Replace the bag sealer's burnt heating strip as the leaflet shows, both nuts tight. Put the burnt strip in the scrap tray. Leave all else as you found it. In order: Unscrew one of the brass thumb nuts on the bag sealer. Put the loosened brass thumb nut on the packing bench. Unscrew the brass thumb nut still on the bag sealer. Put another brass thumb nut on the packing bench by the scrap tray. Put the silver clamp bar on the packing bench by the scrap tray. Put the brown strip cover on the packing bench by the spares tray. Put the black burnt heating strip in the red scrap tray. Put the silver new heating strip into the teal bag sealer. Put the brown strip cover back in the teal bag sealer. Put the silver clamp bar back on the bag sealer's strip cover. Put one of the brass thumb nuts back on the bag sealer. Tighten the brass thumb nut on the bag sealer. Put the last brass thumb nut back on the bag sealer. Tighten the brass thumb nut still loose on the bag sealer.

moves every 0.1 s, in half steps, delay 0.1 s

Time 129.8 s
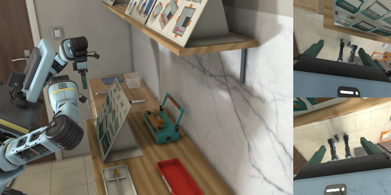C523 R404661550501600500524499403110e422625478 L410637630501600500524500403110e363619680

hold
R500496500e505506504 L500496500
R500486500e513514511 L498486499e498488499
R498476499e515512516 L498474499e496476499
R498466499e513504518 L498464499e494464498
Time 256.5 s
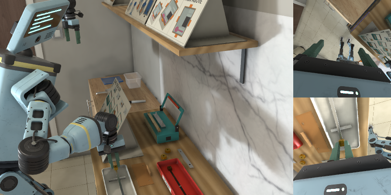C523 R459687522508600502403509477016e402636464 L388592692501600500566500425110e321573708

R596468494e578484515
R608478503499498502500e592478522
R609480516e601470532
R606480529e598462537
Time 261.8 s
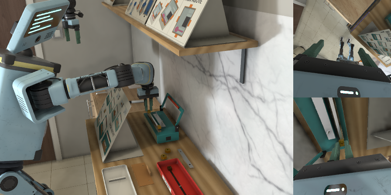C523 R493682639500600500403500476016e466608570 L388592692501600500566500425110e321573708

R500502500
R502506500
R502510500
R500500500
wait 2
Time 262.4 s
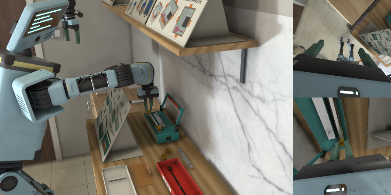C523 R493682639500600500403500476016e466608570 L388592692501600500566500425110e321573708

hold
hold
hold
hold
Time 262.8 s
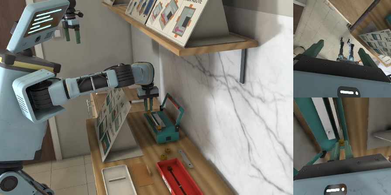C523 R493682639500600500403500476016e466608570 L388592692501600500566500425110e321573708

R500502500
R500504500
R500506500
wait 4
R500506502
R502506500
hold
R499506496
hold
hold
R497506497
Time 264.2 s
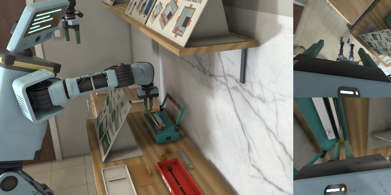C523 R493682639501600500403501476016e466608570 L388592692501600500566500425110e321573708

R496506499
R498506500
R500506502
hold
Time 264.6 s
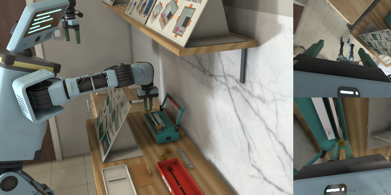C523 R493682639500600500403500476016e466608570 L388592692501600500566500425110e321573708

R501506504
R503506505
R504506501
hold
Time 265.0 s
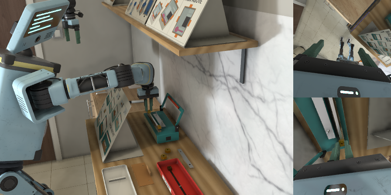C523 R493683640500600500403500476016e466609571 L388592693501600500566500425110e321573708

R500500498
R500502498
R500504498
R500506498
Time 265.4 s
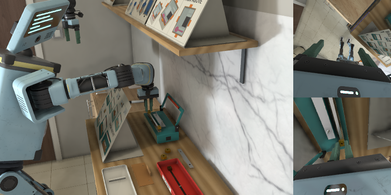C523 R493683640500600500403500476016e466609570 L388592692501600500566500425110e321573708

R500506500
R500506500
hold
R500504500
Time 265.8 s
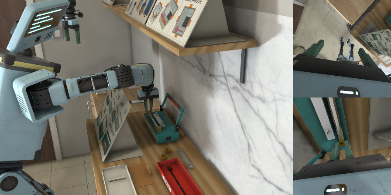C523 R493684640500600500403500476016e466610571 L388592692501600500566500425110e321573708

R500506500
R500508500
hold
R500510500
R500508500
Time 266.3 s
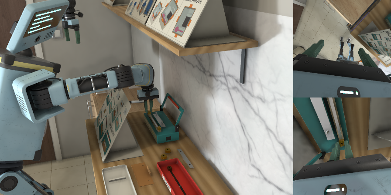C523 R493684640501600500403501476016e466610571 L388592692501600500566500425110e321573708

hold
R500506500
hold
R500500500
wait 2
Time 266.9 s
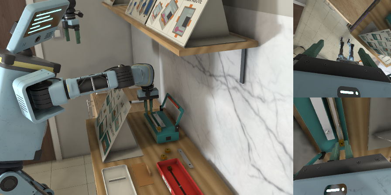C523 R493684640500600500403500476015e466610571 L388592692501600500566500425110e321573708

hold
hold
R500500500500500500513
hold
hold
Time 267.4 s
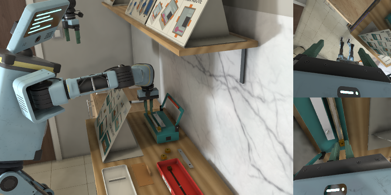C523 R493684640500600500403500476029e466610571 L388592692501600500566500425110e321573708

hold
R500496500
R500482500
R500466494
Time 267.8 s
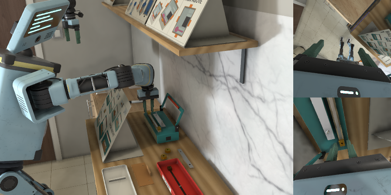C523 R493682640500600500403500476028e466609570 L388592692501600500566500425110e321573708

R503462464
R506468433
R507484405
R506500393
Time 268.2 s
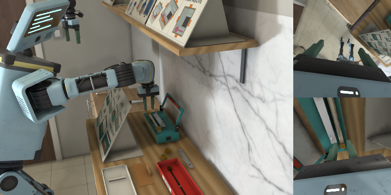C523 R494676627501600500403501476028e469604556 L388592692501600500566500425110e321573708

R507506391
R507504391e499496397
R506504393e491496401
R505504400
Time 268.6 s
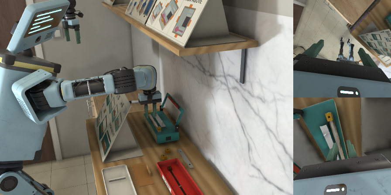C523 R496678603500600500403500476028e469604533 L388592692501600500566500425110e321573708

R506502418
R503506439
R503502462
R500502477
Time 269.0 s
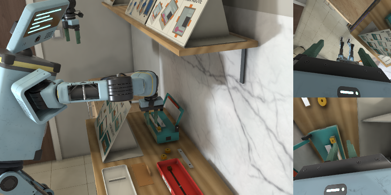C523 R497678589500600500403500476028e467605521 L388592692501600500566500425110e321573708

R499500490
hold
hold
hold
hold
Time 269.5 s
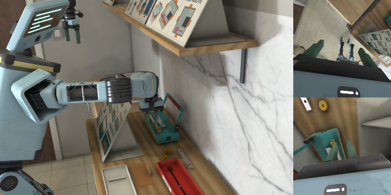C523 R497678588500600500403500476028e466605520 L388592692501600500566500425110e321573708

R500488492500500500487
R501476479
R506480451
R508494419
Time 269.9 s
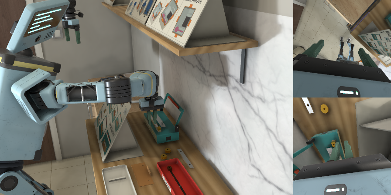C523 R497675583500600500403500476015e465605514 L388592693501600500566500425110e321573708

R509500399
R509500390
R509500388
R507502389
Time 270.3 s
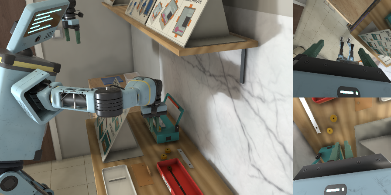C523 R499675557500600501403500476015e456611497 L388592692501600500566500425110e321573708

R503504390
R497512391498500499500
R482524397e435540440
R466536407e429546442
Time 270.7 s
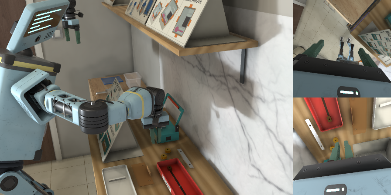C523 R498678536500600500403500476015e443618482 L388592692501600500566500425110e321573708

R457548426e434544453
R460554446
R474550470
R489538488
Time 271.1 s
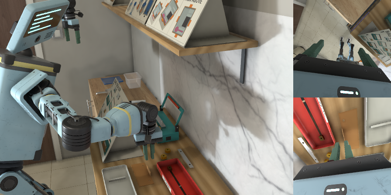C523 R490689524500600500403500476015e432625474 L388592692501600500566500425110e321573708

R498520499
hold
hold
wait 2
R498514500
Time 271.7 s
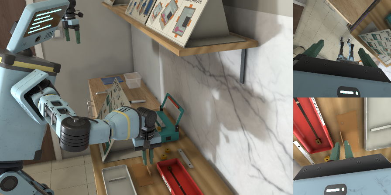C523 R490691524500600500403500476015e432625474 L388592692501600500566500425110e321573708

R498526500
R498534500502502500500
R498534500
R500530500e512486505
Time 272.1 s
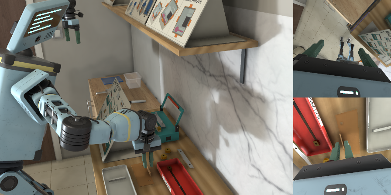C523 R489698524500600500403500477015e433624474 L388592692501600500566500425110e321573708

R500524500
hold
R500504500
hold
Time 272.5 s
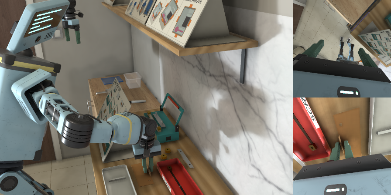C523 R489701524501600500403501477015e434622475 L388592692501600500566500425110e321573708

R500500500500500500485
hold
hold
hold
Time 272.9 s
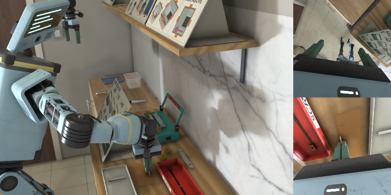C523 R489701524501600500403501477001e434622475 L388592692501600500566500425110e321573708

hold
hold
R500484500
R500464500
R505442503
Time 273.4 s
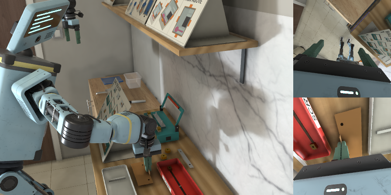C523 R490697524501600500403501477001e433623474 L388592692501600500566500425110e321573708

R516428506
R541430516
R569442528
R585454540
